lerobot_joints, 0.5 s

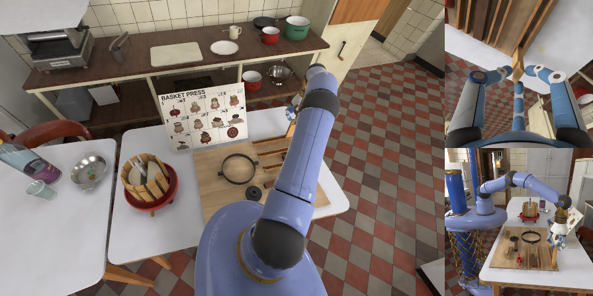R joints 37 63 5 49 -5 68 -33, 576 -365 158, 0 0 -100, 100 0 0, 26, tips 0 -21 147, 18 11 146, -18 10 147. Torso joints 579. Base. Head -13 54. Camera 11 135 833, 57 -13 -81, -22 -97 0
{"j1.pos": 37.4, "j2.pos": 63.5, "j3.pos": 5.2, "j4.pos": 48.6, "j5.pos": -4.8, "j6.pos": 67.9, "j7.pos": -33.4, "grip.pos": 18, "thumb_x.pos": 0.0, "thumb_y.pos": -21.1, "thumb_z.pos": 146.6, "index_x.pos": 18.1, "index_y.pos": 10.5, "index_z.pos": 146.5, "middle_x.pos": -18.4, "middle_y.pos": 10.5, "middle_z.pos": 146.7, "t1.pos": 578.6, "forward.pos": 0.0, "left.pos": 0.0, "turn_left.pos": 0.0, "pan.pos": -12.9, "tilt.pos": 54.3}

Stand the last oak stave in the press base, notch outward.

{"j1.pos": 37.4, "j2.pos": 63.9, "j3.pos": 5.1, "j4.pos": 48.9, "j5.pos": -4.8, "j6.pos": 67.1, "j7.pos": -33.3, "grip.pos": 11, "thumb_x.pos": 0.0, "thumb_y.pos": -15.8, "thumb_z.pos": 146.6, "index_x.pos": 14.1, "index_y.pos": 8.5, "index_z.pos": 146.5, "middle_x.pos": -13.4, "middle_y.pos": 7.5, "middle_z.pos": 146.7, "t1.pos": 578.6, "forward.pos": 0.1, "left.pos": -0.1, "turn_left.pos": 0.0, "pan.pos": -12.9, "tilt.pos": 54.3}
